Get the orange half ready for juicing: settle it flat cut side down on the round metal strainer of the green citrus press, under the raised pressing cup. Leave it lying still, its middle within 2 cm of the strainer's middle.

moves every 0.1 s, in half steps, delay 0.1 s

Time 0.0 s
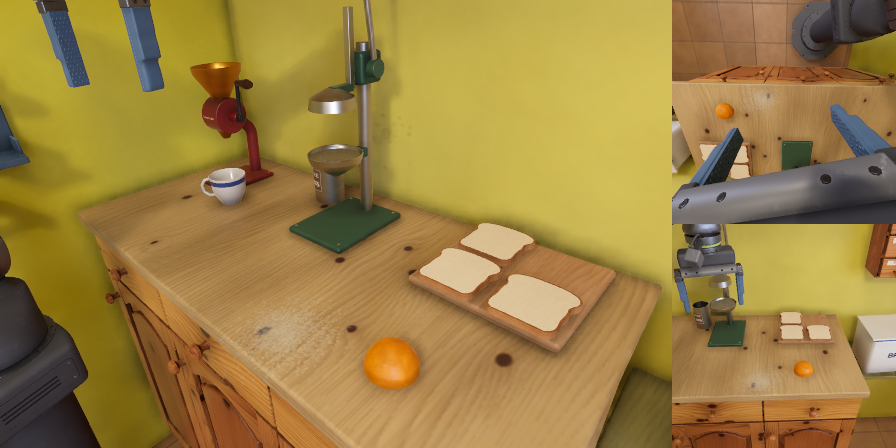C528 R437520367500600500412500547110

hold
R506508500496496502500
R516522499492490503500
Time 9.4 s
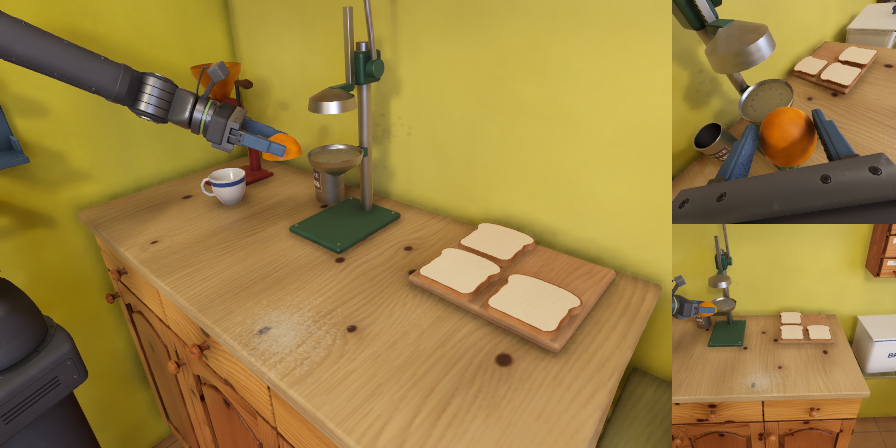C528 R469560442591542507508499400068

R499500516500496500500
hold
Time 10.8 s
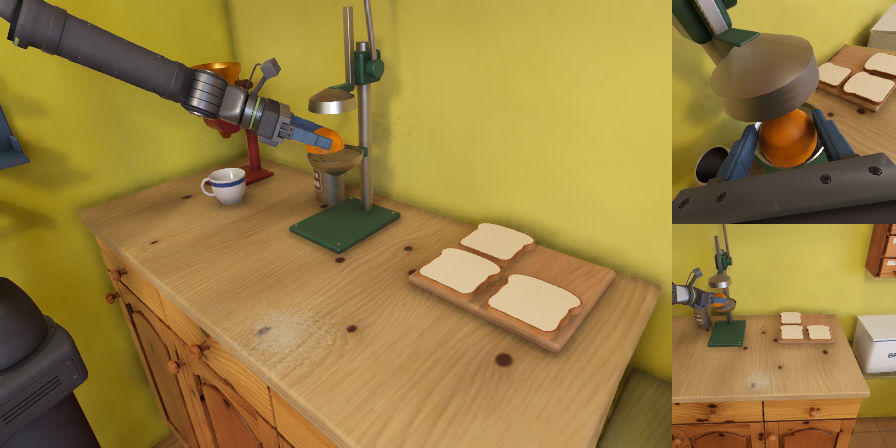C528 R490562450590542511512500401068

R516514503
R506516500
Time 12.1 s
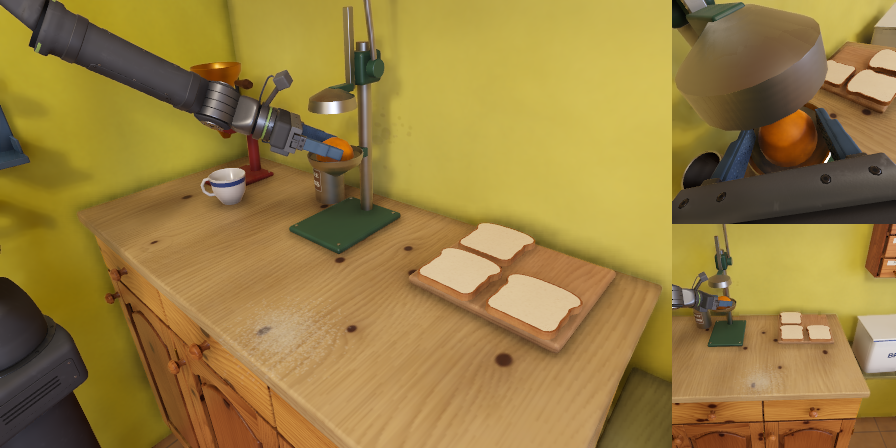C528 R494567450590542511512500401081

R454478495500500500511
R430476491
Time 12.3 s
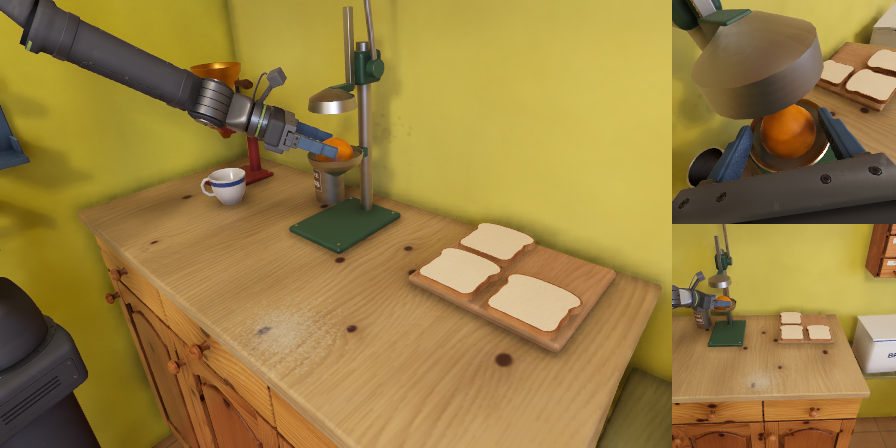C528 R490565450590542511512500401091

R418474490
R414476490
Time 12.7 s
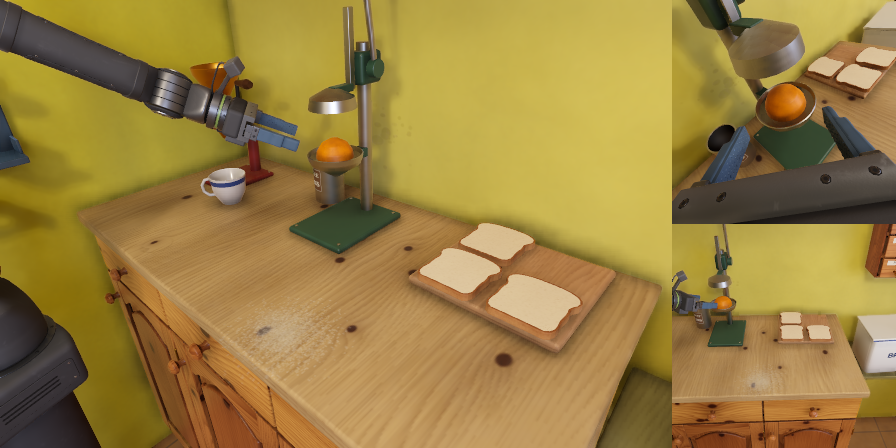C528 R472559447590542511512500401092

R468494496
hold
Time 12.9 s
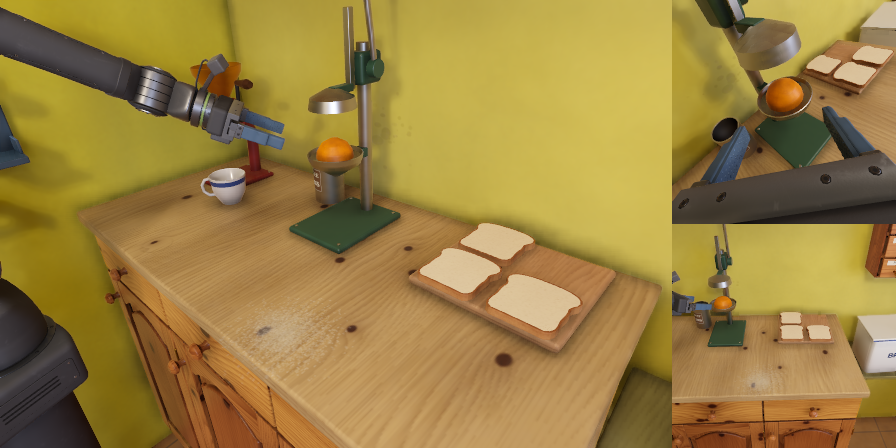C528 R467558447590542511512500401092

R498500500
hold
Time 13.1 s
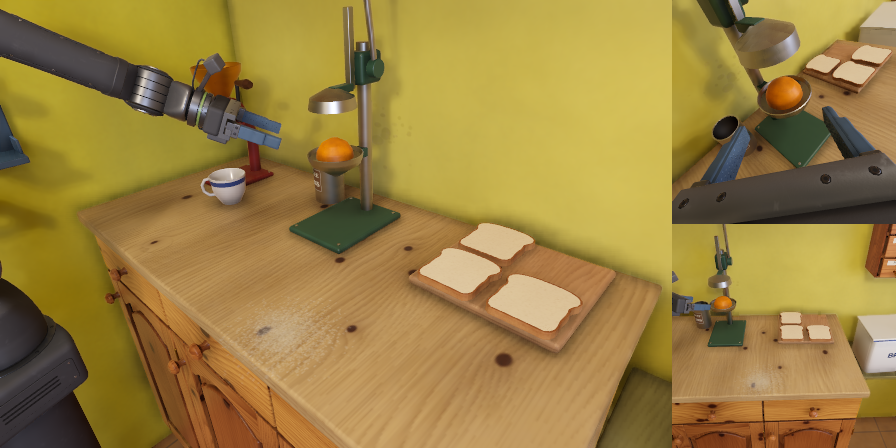C528 R466558447590542511512500401092

hold
hold
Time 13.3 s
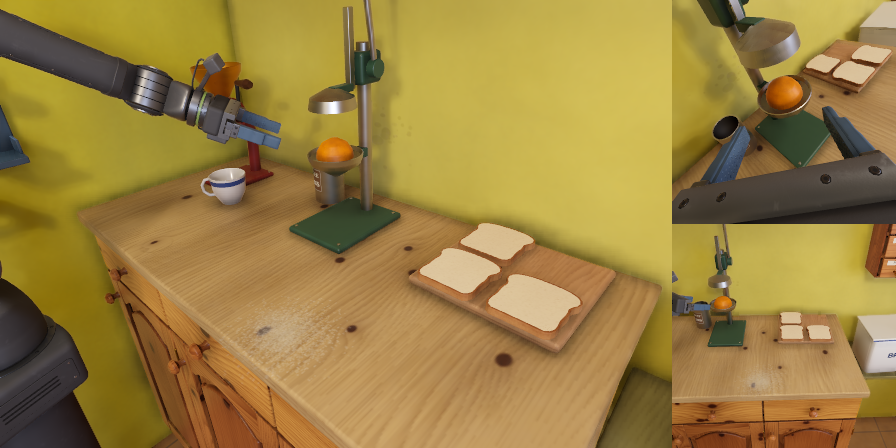C528 R466558447590542511512500401092

hold
hold
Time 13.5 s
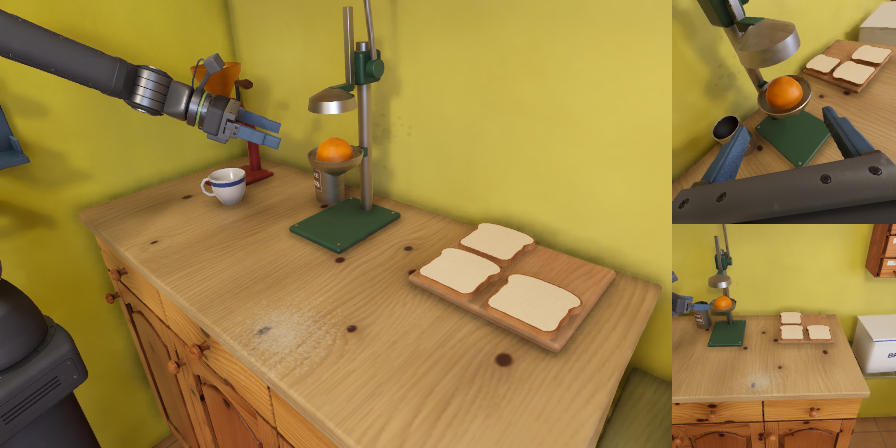C528 R466558447590542511512500401092

hold
hold
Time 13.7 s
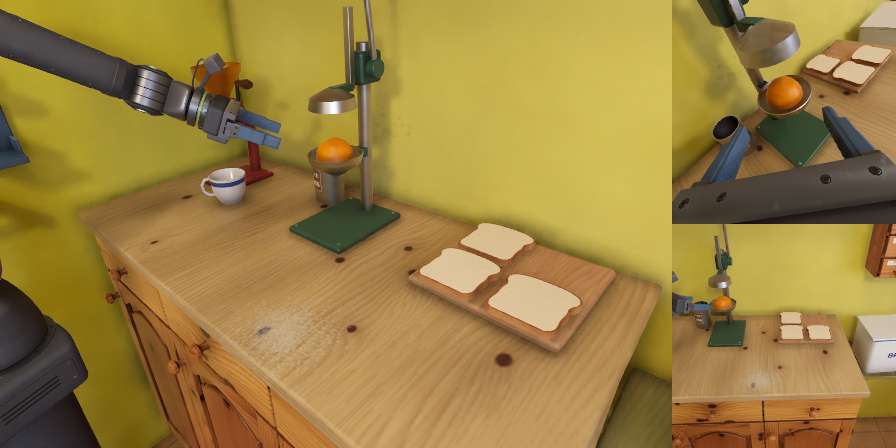C528 R466558447590542511512500401092

done
